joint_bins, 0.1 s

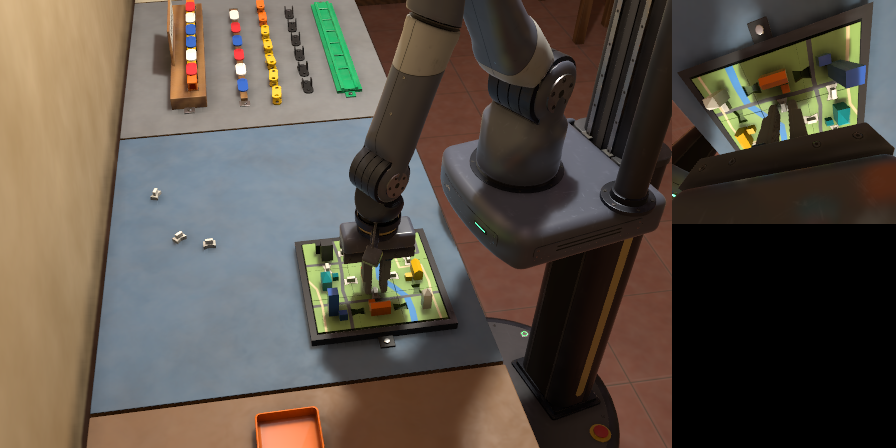R joints -18 43 114 0 23 -60, 376 106 888, 0 0 -100, 98 -21 0, 15. Torso joints 589. Base. Camera 753 916 1768, -27 -71 -64, -93 36 -1

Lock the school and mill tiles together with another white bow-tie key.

128 121 128 128 135 128 34 128 128 128 128
